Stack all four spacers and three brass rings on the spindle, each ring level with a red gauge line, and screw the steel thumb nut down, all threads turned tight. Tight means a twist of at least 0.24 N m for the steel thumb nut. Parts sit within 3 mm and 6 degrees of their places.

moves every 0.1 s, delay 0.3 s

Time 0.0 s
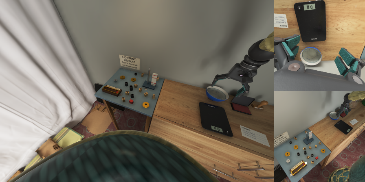C547 R629597344500600500425500567112e575467265

hold
B500500504
B500500515
B500500529
R498500502 B500500542
B500500554
R499500501 B500500563
R499500501 B500500568
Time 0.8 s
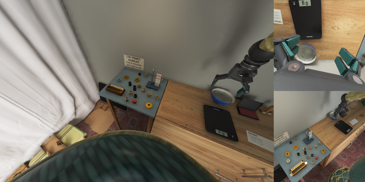C547 R629597344500600501425500567112e576467263

B500500572
B500500572
B500500567
B500500561
B500500553
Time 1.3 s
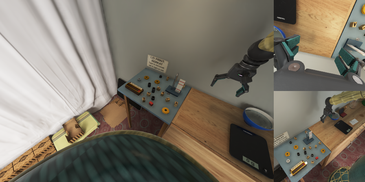C547 R629597345500600500425500567112e576468263

B500500541
B500500528
R501499498 B500500513
R502500498
R501500498
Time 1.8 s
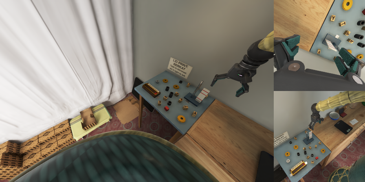C547 R629597345500600500425500567112e575468264

hold
hold
R493497500498496501460
R486494500496492503460
R479495501494488504460
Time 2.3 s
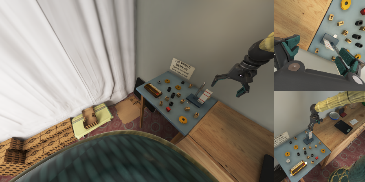C547 R629597344500600500425500567112e575467265

R475498501493485505460
R474502502492484505471
R474506502491483505500
R474510503491484504500
R473513503491484504500
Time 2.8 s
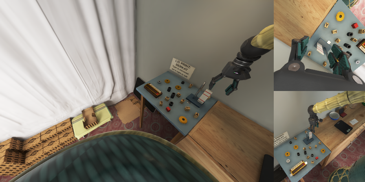C547 R619595345495599490413500550072e575468265

R473516503491484503500
R474516503491484502500e502513517
R475516503491484502500e509514515
R476516503491484501500e504514517
R474517503491484501500e505516518
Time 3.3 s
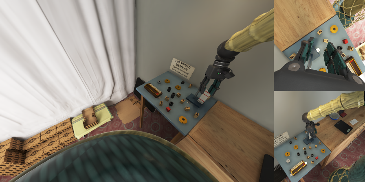C547 R605602346495596471402501520042e574473273

R473516503491484500500e505517517
R475516503491484499500e507519518
R475516503491484499500e511521518
R475516504491484498500e513523518
R475516504491484498500e512525519
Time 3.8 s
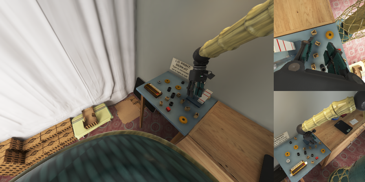C547 R591611348505589454401501489042e577481282

R475516504491484497500e511526520
R475516503491484496500e509528521
R475516503492484496500e507530521
R477515503493485496500e505529520
R482511502494489497500e502523516
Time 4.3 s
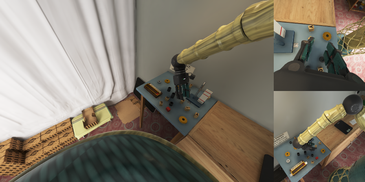C547 R577620350525579444409500459042e583494293

R487508502496493498500e500516511
R494504501499496499500e499507505
Re500502502
R500499499500500500500
R500500500
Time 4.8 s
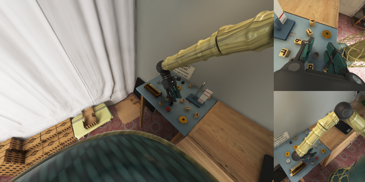C547 R567626351542571443420500440042e584507302

hold
hold
R500508499
R501518498e503512506
R501525499e516524508
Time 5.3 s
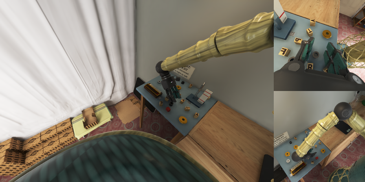C547 R567627351542571444420500440042e584508303

R501526500e519528508
R501522499e509520507
R499515499e502511505
R498507500
hold
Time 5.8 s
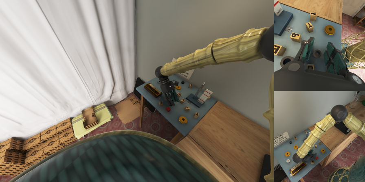C547 R567637351542571443420500440042e589516306

hold
R500499499500500500475
hold
R500500500
hold
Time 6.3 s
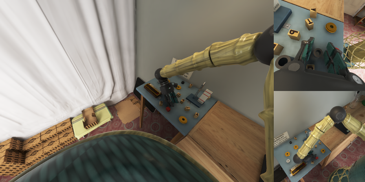C547 R567640351542571443420500440042e590520307

hold
hold
R500491500
R502480501
R510469506e505483489
R519461511e509482486
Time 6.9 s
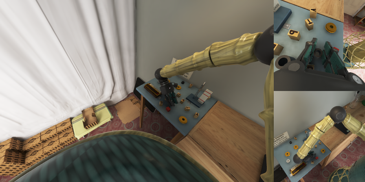C547 R567640351542571443420500440026e590519307

R527459514e510483485
R530460516e508486487
R531460518e507487488
R532462518e507490490
R532465517e506493492
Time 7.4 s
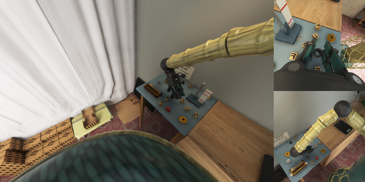C547 R577621356542571444420500440026e593511301

R532468517e505495494
R531470518e504497496
R531473517500500499500e504499498
R530475516e503501499
R527478515e494497501
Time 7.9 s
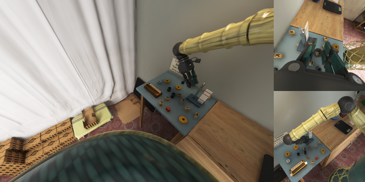C547 R594601366542571443420500440026e597506295

R521483512e486493502
R512488508e489495502
R505495503e496498501
hold
R500500500
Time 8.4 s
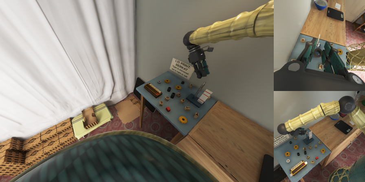C547 R608589374542571443420500441026e596504295

hold
hold
hold
R504500493
R509500485
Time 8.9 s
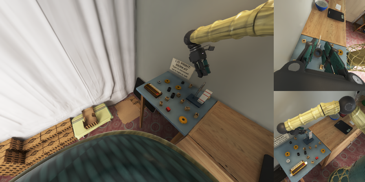C547 R609589374542571443420500440026e595504296

R512501479
R513502478
R509504485
R505507491
R502511496e506505500
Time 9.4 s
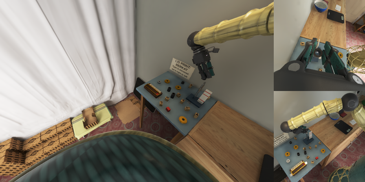C547 R613589367543571443420500440026e597501292

R501514499e506508503
R500515500
R499516500
R499520500
R500523500
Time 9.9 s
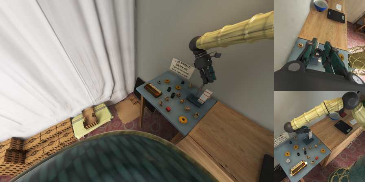C547 R616594364542571443420500440026e601501289

R500530500e505515508
R500534500e506519509
R500537500e505519510
R499537500e504519511
R500536500e503519510
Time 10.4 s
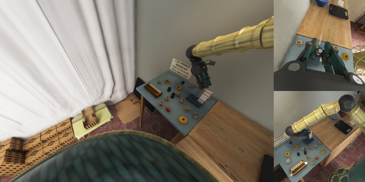C547 R616608364542570443420500440026e602506293

R500536500e503520510
R500532500e502518509
R499528499e502516508
R499520499
R500511500500500500516
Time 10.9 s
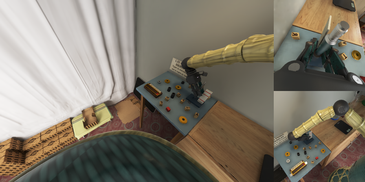C547 R616629364542570443420500440026e604518299

R500505500
hold
hold
hold
hold
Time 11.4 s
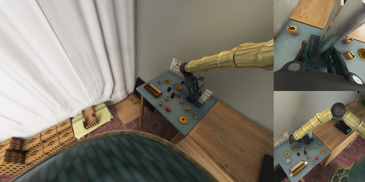C547 R616637364542570443420500440042e605524302

hold
hold
hold
R499499500
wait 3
R495500507
R488500516
R480500526
R475499534500500500526e480519518
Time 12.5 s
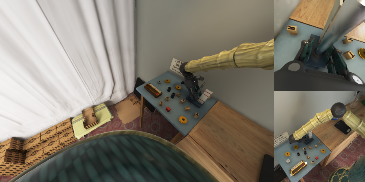C547 R615636364542570443420500440042e605523302

R475497539e477524520
R477496541e473526521
R478495540e472526520
R481494537e473526519
R487496528
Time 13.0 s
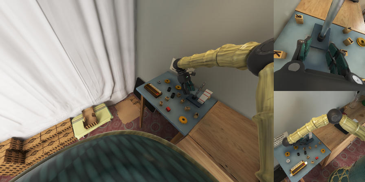C547 R605636379542571443420500441067e595532311

R492497518
R496498508
R499499502
hold
hold
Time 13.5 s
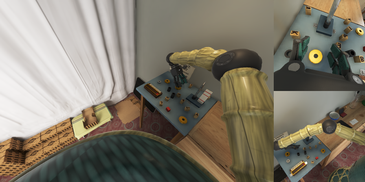C547 R596633396542570443420500441068e582545320

hold
R500505499
R500511498
R500515498
R500516499
R500513500
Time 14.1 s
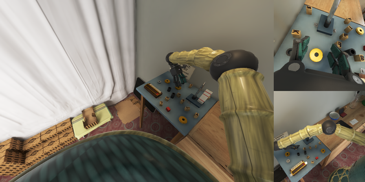C547 R596634397542571443420500440068e582546320

R500509500
hold
hold
R500499500500499500475
hold
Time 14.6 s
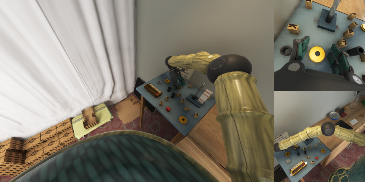C547 R596641397542570443420500440068e581550321

hold
hold
hold
hold
R500492499
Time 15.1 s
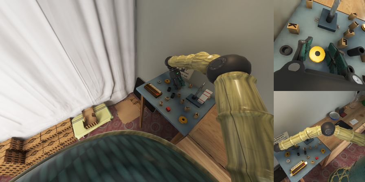C547 R596641397543570443420500440052e581550321

R500482499e504489496
R503467495
R506457490
R508452487
R509452484e512461482
R511453483500501500500e514463480
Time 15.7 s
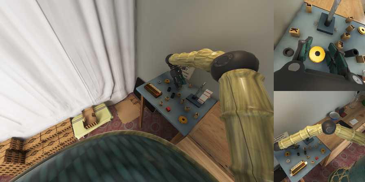C547 R596634395543570443420500440052e583544319

R512454482
R513455478
R515457475
R518464470e518465471
R521472466e522469469
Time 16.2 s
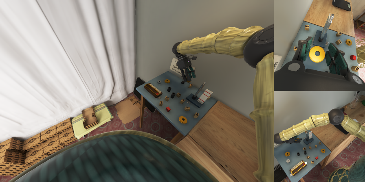C547 R602608387543571444420500440052e588522309

R521483466
R519491469
R513499478
R507503488
R503503495
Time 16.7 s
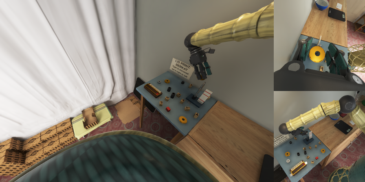C547 R611592370543571444420500440052e597503293

R501501499
hold
hold
R499504500
R499508500
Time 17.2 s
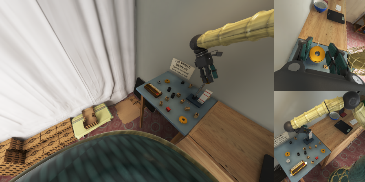C547 R616592363542571443420500440052e601499288

R500512500e504507503
R500515500e505509504
R500516500
R499516500
R499521500
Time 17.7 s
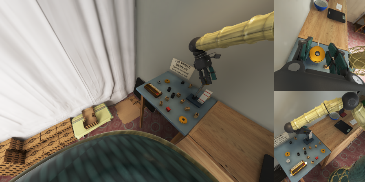C547 R616596364542571443420500440052e602501289

R500529500
R500533500e506518509
R499534500
R500535500
R500533500
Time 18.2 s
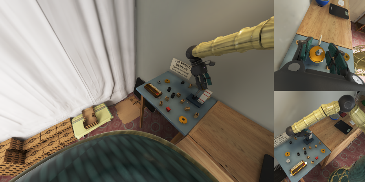C547 R616609364542570443420500440052e602507293

R499530500e505517508
R499524500
R500517500
R499510500500500500516
R499505500
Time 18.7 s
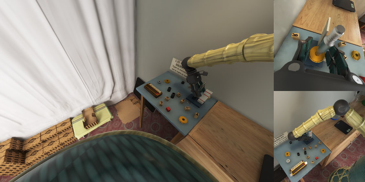C547 R616627364542570443420500440052e605517298

hold
hold
hold
hold
R495497505
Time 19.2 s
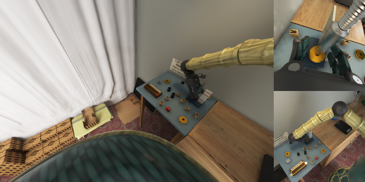C547 R616632364542570443420500440068e605521300

R490493512
R481489519
R473488521500501500474e484505511
R464490514500503500500
R458493505500506500500
R453494498500507500500
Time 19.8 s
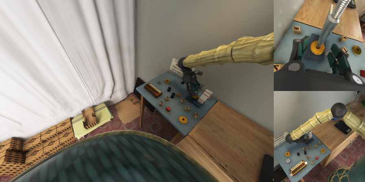C547 R609628370542570443420500441068e601521303

R452496495500507500500e485497505
R457497495500507500500
R463498495500506501500
R473498496500504501500
R484498498500503500500
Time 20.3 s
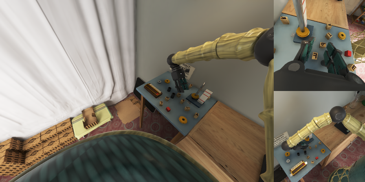C547 R585625371536571439414500450042e591521308

R493499499
hold
hold
hold
R500506500
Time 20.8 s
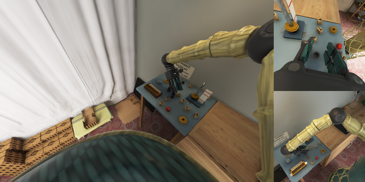C547 R575624370532571437411500455042e586519309

R500513500
R500519500e503513505
R500521499
R500522499
R499520500
R499516500
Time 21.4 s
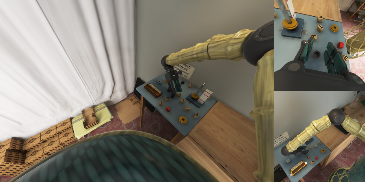C547 R575629370532571437411500455042e587523310

R500510500
R501504500
hold
hold
R499500500500500501475
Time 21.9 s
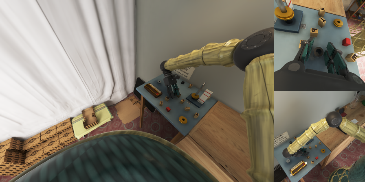C547 R575639370532571437411500455042e586528313

hold
hold
hold
hold
hold
